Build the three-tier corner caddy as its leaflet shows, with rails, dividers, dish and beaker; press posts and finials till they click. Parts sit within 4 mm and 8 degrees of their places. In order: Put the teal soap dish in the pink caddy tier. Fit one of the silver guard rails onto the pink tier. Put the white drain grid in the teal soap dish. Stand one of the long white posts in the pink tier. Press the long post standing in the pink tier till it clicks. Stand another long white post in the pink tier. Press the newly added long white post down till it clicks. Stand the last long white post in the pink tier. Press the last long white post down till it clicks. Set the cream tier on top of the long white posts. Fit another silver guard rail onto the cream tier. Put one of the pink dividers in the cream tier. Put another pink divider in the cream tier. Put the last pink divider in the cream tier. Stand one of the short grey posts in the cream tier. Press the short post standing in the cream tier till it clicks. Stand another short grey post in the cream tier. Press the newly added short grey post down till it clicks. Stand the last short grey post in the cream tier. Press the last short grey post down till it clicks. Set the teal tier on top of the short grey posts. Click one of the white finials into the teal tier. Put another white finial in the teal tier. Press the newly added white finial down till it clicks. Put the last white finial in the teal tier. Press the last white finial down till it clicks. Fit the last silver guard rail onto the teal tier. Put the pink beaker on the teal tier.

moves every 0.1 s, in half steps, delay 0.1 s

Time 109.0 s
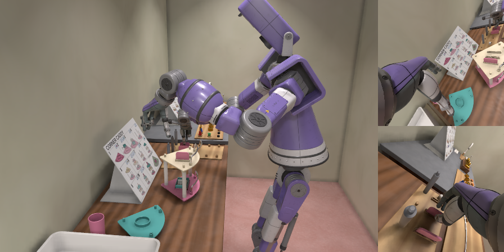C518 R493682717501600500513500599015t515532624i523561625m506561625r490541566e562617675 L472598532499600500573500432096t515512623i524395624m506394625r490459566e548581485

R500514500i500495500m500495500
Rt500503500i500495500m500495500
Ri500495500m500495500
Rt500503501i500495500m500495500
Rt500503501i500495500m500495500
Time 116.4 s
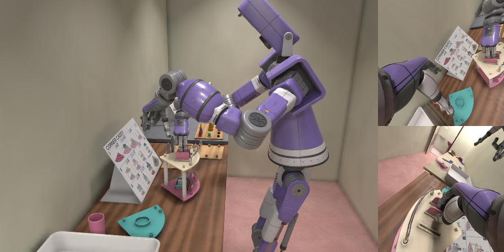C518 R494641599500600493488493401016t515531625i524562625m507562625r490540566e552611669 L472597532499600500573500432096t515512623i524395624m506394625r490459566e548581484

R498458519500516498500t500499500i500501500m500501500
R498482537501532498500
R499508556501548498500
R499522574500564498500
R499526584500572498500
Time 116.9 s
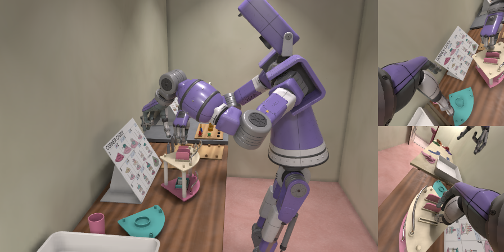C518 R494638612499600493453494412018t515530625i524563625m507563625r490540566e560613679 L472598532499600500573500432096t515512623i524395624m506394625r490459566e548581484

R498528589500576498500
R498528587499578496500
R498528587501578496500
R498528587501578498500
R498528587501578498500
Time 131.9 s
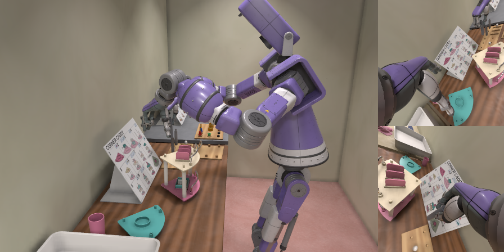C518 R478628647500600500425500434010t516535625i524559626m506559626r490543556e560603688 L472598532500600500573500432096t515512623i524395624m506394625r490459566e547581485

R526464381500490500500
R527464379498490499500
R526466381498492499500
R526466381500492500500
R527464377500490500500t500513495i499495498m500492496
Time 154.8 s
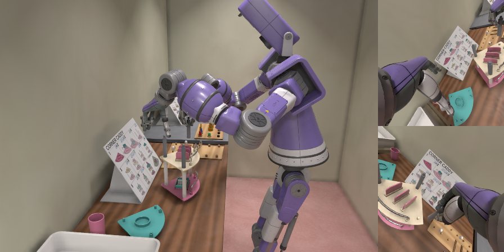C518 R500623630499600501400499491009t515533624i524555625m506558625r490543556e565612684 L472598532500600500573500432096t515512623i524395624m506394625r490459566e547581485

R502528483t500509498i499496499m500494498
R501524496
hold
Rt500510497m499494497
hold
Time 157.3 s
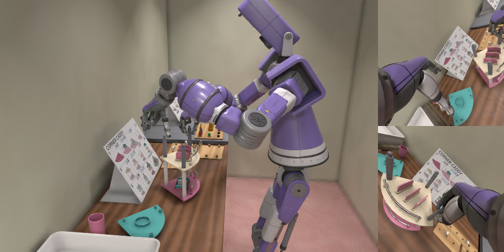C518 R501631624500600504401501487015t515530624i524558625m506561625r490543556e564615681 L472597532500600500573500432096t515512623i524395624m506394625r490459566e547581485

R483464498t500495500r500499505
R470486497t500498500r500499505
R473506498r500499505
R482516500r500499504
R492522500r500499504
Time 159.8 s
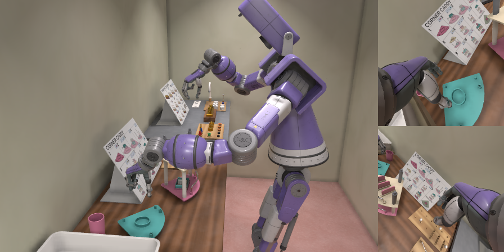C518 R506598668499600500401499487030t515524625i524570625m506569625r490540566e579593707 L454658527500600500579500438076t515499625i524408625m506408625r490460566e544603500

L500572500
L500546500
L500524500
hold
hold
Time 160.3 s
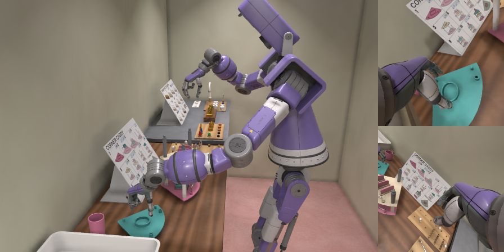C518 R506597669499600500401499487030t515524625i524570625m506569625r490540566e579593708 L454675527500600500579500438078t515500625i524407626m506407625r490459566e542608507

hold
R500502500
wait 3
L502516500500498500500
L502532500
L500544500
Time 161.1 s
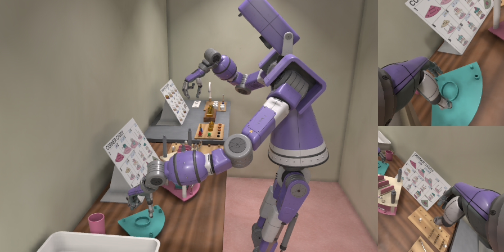C518 R506598669499600500401499487030t515524625i524570625m506569625r490540566e579593708 L454679527500600500579500439078t515500625i524407626m506407625r490459566e542609509

L498544499t500498500i500502500m500503500
L500540500t500496500i500504500m500505500
L500528500t500496500i500504500m500505500
L500514500t500496500i500505500m500505500
Lt500496500i500505500m500505500
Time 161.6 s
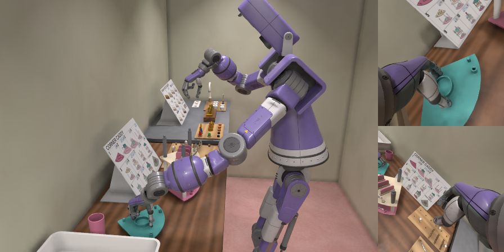C518 R506598669499600500401499487030t515524625i524570625m506569625r490540566e579593708 L454687527500600500579500439070t515496625i524411625m506412625r490459566e538610516

Lt500496500i500505500m500505500
Lt500496500i500505500m500505500
Lt500496500i500505500m500505500
Lt500495500i500505500m500505500
Li501500500m500505500
Lt500495500i500499500m500499500
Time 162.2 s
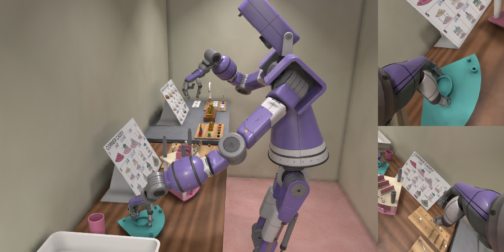C518 R506598669500600500401500487030t515524625i524570625m506569625r490540566e579593708 L454687527500600500579500439059t515491624i524418626m506418625r490459566e538610516

Lt501485499i499507499m500507499r500500498
Lt502469495i498516498m500514497r500500497
Lt503457489i498523496m499522494
Lr500500497
L500498500t504457487i498524495m499523493r500500497
L500478498
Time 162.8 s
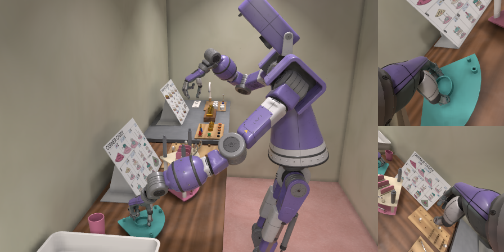C518 R506598669500600500401500487030t515524625i524570625m506569625r490540566e579593708 L454687527500600500579500439054t515488624i524419625m506419625r490459563e538610516

L500450498r500500497
L500416500e525480439
L500390500t503457487r500499497
L500378500
L500374502
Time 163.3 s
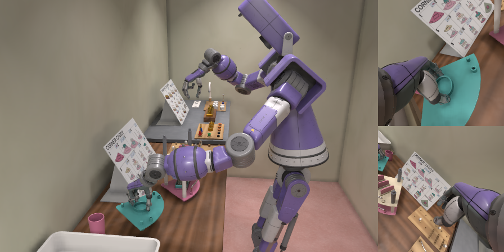C518 R506597669499600500401499487030t515524625i524570625m506569625r490540566e579593708 L454664526500600500579500439053t516488624i524419625m505420625r490459558e544604501

L500372502r500499498
L504370507
L511374522
L520382543
L532404566
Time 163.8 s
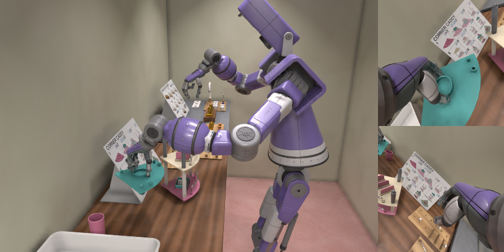C518 R506598669500600500401500487030t515524625i524570625m506569625r490540566e579593708 L456633530499600500579500439053t516488624i524419625m505420625r490458556e544595494

L543422588
L551448603e489492507
L552466609
L555474611
L555478612
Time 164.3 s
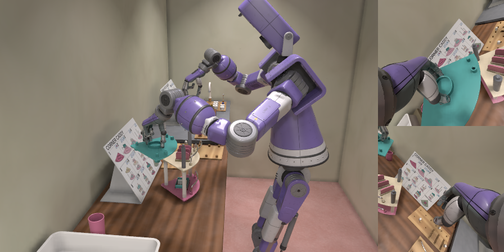C518 R506598669500600500401500487030t515524625i524570625m506569625r490540566e579593708 L470616559500600500579500439053t516488624i524419625m505420625r490458556e541593496

L556478616
L555478612t502457487r500499499
L555478611
L554480607
L546488590
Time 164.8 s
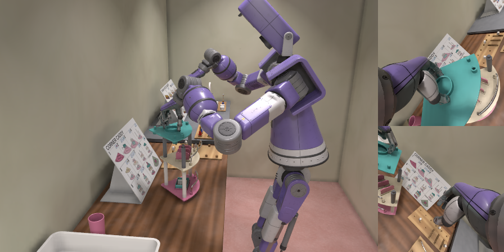C518 R506598669500600500401500487030t515524625i524570625m506569625r490540566e579593708 L484611587500600500579500439053t515488624i524419625m505420625r490457555e533596509

L534498568
L520516543
L508532519
L503524503
hold
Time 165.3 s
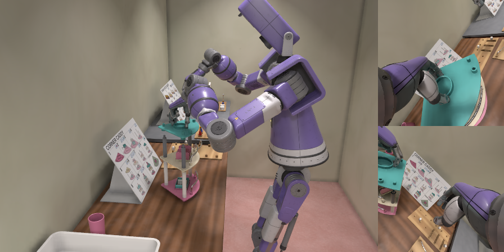C518 R506598669500600500401500487030t515524625i524570625m506569625r490540566e579593708 L491615600500600500579500439053t515488624i524419625m505420625r490457555e529599520

L500500500
hold
hold
hold
L500506500
L502514500501502498500
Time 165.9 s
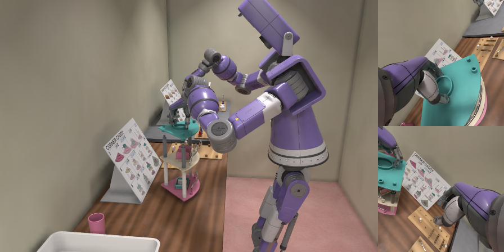C518 R506598669500600500401500487030t515524625i524570625m506569625r490540566e580593708 L491615600500600500579500439053t515488624i524419625m505420625r490457555e529600520

L502518500
L500518500500500500500
L500520502
L500520502
L500518500
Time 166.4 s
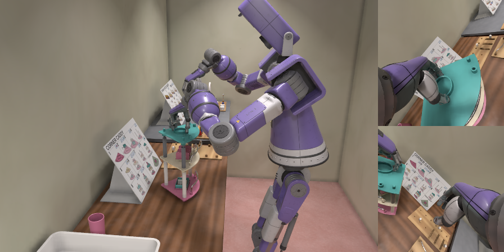C518 R506598669500600500401500487030t515524625i524570625m506569625r490540566e580593708 L491621600501600500579500438053t515488624i524419625m505420625r490457555e531602519

L500514500
hold
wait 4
Lt501477497i498512499m501512498
L500500500t500501500i500501500m500501500
Li500499500m500499500
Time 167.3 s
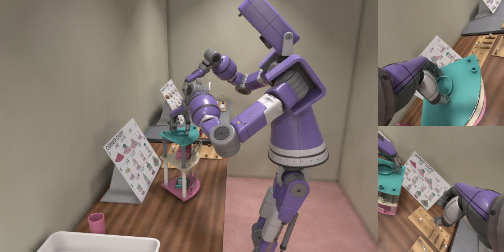C518 R506598669500600500401500487030t515524625i524570625m506569625r490540566e580593708 L491623600501600500579500439054t515488625i524419625m505419625r490457555e532603519

Lt500501500i500498500m500498500
Lt500501500i500498500m500498500
Lt500501500i500497500m500497500
Lt500508499i500492500m500491500r500502504
Lt500510499i500489500m501484500r500503506
Lt500507500i500492500m501484500r500502507
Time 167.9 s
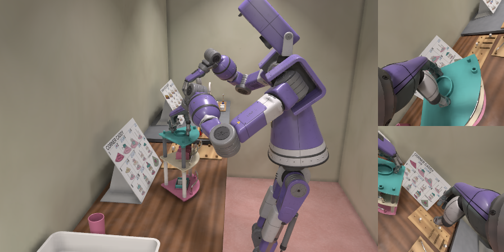C518 R506598669500600500401500487030t515524625i524570625m506569625r490540566e580593708 L491623600501600500579500439072t514497624i524410625m505410625r490459559e532603519

Li500498500m501487499r500501506
R498502500t500499500i500501500m500501500 L500496500t501499500m501493499r500500505
R490518500500504500500 L500478500i500501500m501499500
R478538501500506500500 L500458498m500506501
R464562502500508500500 L495452487m500509501
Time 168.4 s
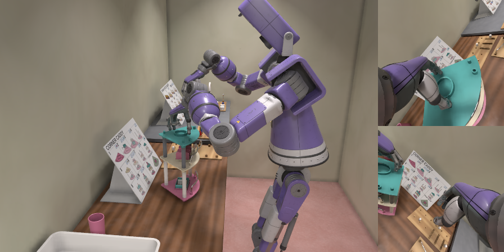C518 R503602669500600500401500489032t515523625i524570625m506570625r490540566e579594707 L491618600500600501579500439080t515499624i524408625m507399625r490459566e530601519

R451580503500510500500 L491458469m500508501
R447594502500512500500 L482466441500502500500
R449602500500514500500 L476474415500504500500m500502500e519472432
R455608500500512502500 L474476395500504500500
R461610501500510502500 L469476386500504500500
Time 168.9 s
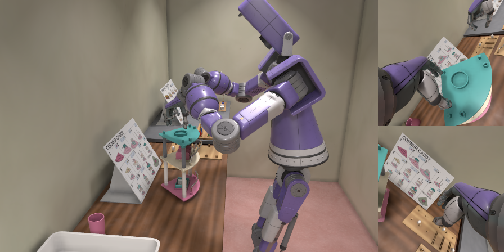C518 R490628669500600499400500500032t515523625i524570625m506570625r490540566e578605700 L486609582500600500578500437076t515499624i524408625m507408625r490459566e534594506

R469610501500508502500 L469476386500504500500
R476616502 L466474383500504500500
R484614502502502501500 L469472384
R492616502502502501500 L469474384498504500500
R498610499500502502500 L470476390
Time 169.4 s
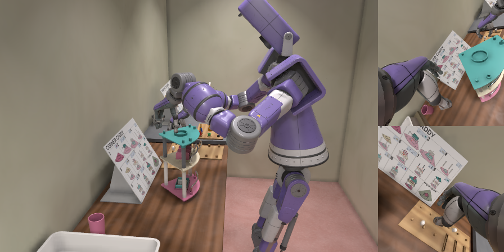C518 R484659670501600500400501504032t515523625i524570625m506570625r490540566e580616692 L477602550500600500575500434076t515499624i524408625m507408625r490459566e544586489

R500598500 L473478402500502500500
R500574500 L478482425500502500500
R500550500 L486488450
R500522500 L494494475
hold
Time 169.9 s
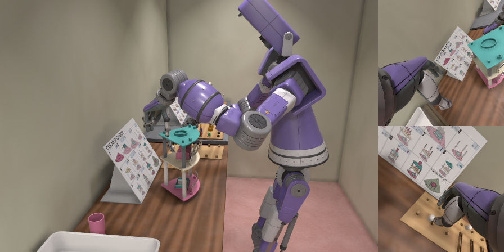C518 R484676670500600500400500505032t515523625i524570625m506570625r490540566e581620687 L472597532500600501574500433076t515499624i524408625m507408625r490459566e548582485

hold
R500500502
hold
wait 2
R500526500
R502550501t500504500i500497500m500497500
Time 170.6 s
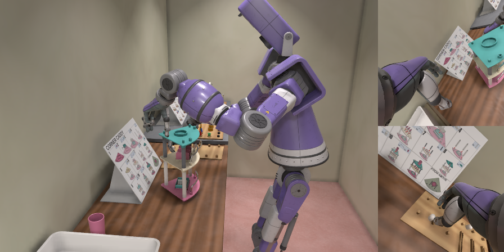C518 R484676670500600500400500505032t515523625i524570625m506570625r490540566e581621687 L472597532500600500574500433076t515499624i524408625m507408625r490459566e548582485

R504554501t500506500i500495500m500495500
R502542500500500500500t500506500
R500524498t500506500i500495500m500495500 L500500500
Rt500505500i500495500m500495500
R500500500t499505500i500495500m500495500
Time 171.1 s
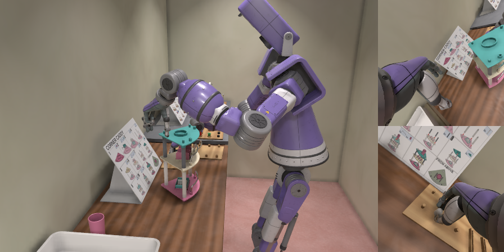C518 R485687670500600500400500505019t516530625i524565625m506564625r490540566e581623683 L472597532500600500574500433076t515499624i524408625m507408625r490459566e548582485

Rt499505500i500495500m500495500
Rt500505500i500495500m500495500
Rt500501500i500494500m501500500
Rt500505498i499498499m500498499
Rt501511496i499497498m500496497r500500498
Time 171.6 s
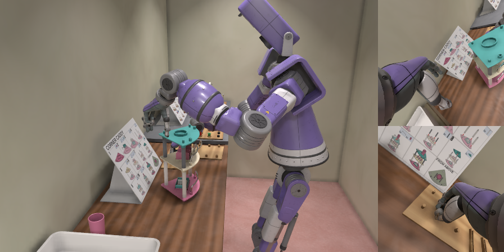C518 R485687670500600500400500505012t515532626i525559626m506560626r490540566e581623683 L472598532500600500574500433076t515499624i524408625m507408625r490459566e548582485

R500498500t501514495i498497498m499494497r500500497
R500476500t501512496
R500450500t501511497i499495499r500500497
R498416500t501510497r500500497
R498392500i499494498e496468538
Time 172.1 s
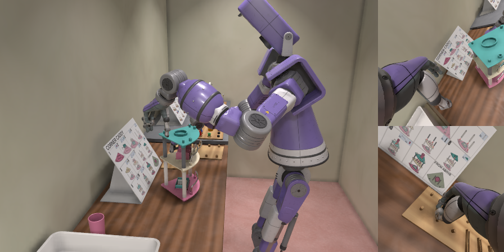C518 R485680670500600500400500505010t515535624i524560626m506560625r490540562e582621687 L472598532500600500574500433076t515499624i524408625m507408625r490459566e548582485

R498380500t501512497i499494498m500493498r500500497
R500374500t501513496i499493497m500492497
R500370498t501515495r500501497
R500372492500496498500r500501497
R502376473500490498500
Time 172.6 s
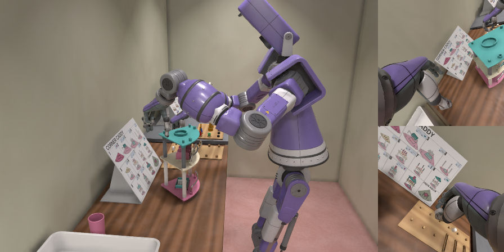C518 R484649670499600500400499505009t515535624i524559625m506560625r490541559e579613694 L472598532500600500574500433076t515499624i524408625m507408625r490459566e548582485

R505382452500482498500r500501498
R507404424500472498500
R508426402500464500500
R510448383498458500500
R512468376498454499500
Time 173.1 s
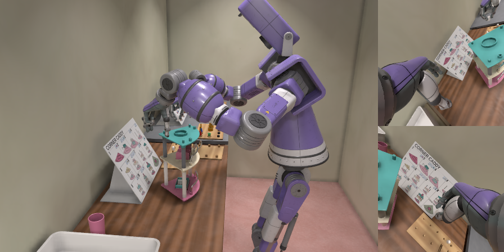C518 R486620651499600500402500481009t515535624i524559625m506560625r490542556e565605691 L472598532500600500574500433076t515499624i524408625m507408625r490459566e548582485

R513474372500452498500
R512478374500454500500
R512478374498454500500
R512478376498454500500
R514478374500454500500
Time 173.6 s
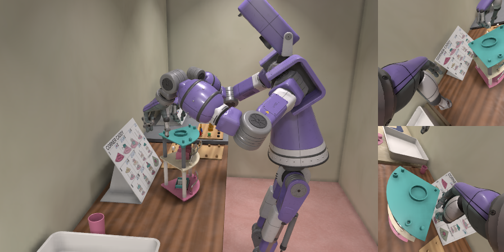C518 R490613616500600500420500440009t515535624i525559625m506560625r490542556e550604675 L472598532500600500574500433076t515499624i524408625m507408625r490459566e548582485

R512480374500456500500
R512480376498456500500
R512480384498458500500
R510488401498464500500
R509500422498472500500
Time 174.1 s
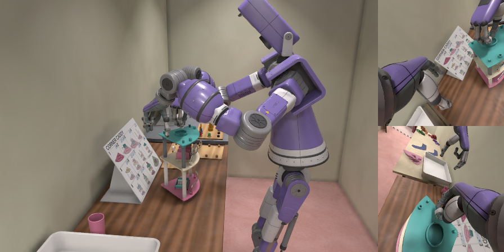C518 R493608582500600500452500413009t515535624i525559625m506560625r490542556e538598654 L472598532500600500574500433076t515499624i524408625m507408625r490459566e548582485

R504518456498484500500
R502530481498494500500
R501522496500498500500
R500508500
hold
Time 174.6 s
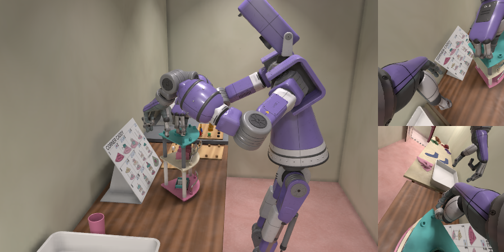C518 R494612573500600500461500408009t515535624i525559625m506560625r490542556e538599650 L472598532500600500574500433076t515499624i524408625m507408625r490459566e548582485

hold
R500500502
hold
hold
hold
R500510502498500500500
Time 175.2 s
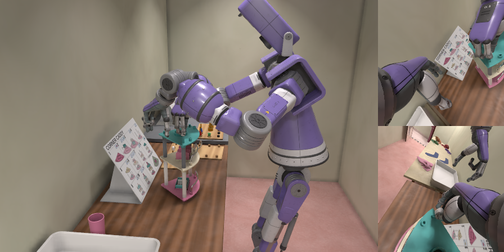C518 R494612573500600500461500408009t515535624i525559625m506560625r490542556e538599650 L472598532500600500574500433076t515499624i524408625m507408625r490459566e548582485

R501520506496500501500
R501524504
R500522502
R500518500
R500516500
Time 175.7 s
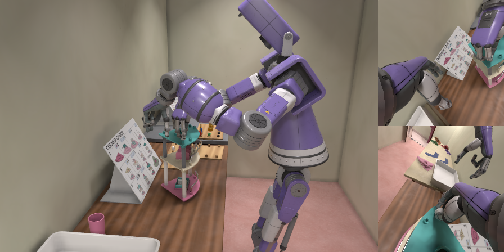C518 R494618574500600498461498408009t515535624i525559625m506560625r490542556e540602652 L472598532500600500574500433076t515499624i524408625m507408625r490459566e548582485

R500510500
hold
hold
R500506500t500510497i498495499m500494497r500501500
R500510500t500504499i499498500m500498499
R500508500t500499500i500501500m500501500r500499500
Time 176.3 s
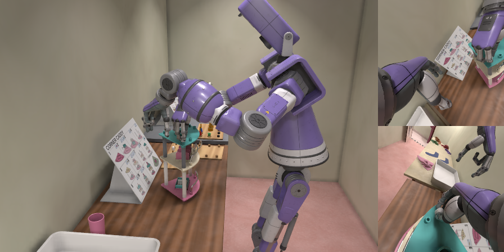C518 R494620574500600498461498408010t515535624i524559625m506560625r490543556e541604652 L472598532500600500574500433076t515499624i524408625m507408625r490459566e548582485

R500502500t500499500m500501500r500499500
R500482500t500498500i500502500m500502500
R500464498t500498500i500502500m500502500
R494468485t500494500i500506500m500506500r500500502
R490484474t500492500i500509500m500508500r500499505
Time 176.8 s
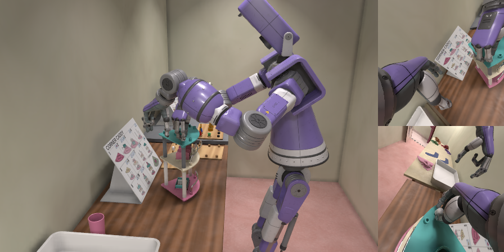C518 R494616574499600498461498408015t515532625i524562625m506563626r490542556e539601650 L472597532500600500574500433076t515499624i524408625m507408625r490459566e548582485

R488502474i500506500m500506500r500498506
R491512478r500498506
R495522487r500499505
R499526496i499500500r500500504
R500528502
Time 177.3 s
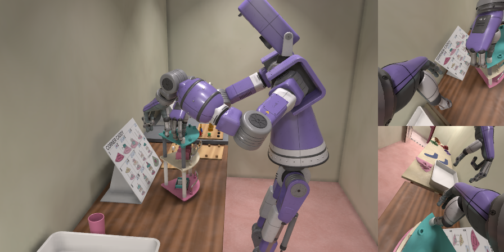C518 R492616568499600498461498408032t514523625i524569625m506569626r490540564e538600646 L472597532500600500574500433076t515499624i524408625m507408625r490459566e548582485

Rt502502500m501500500
R498526500
Rt503502500
hold
R500522502
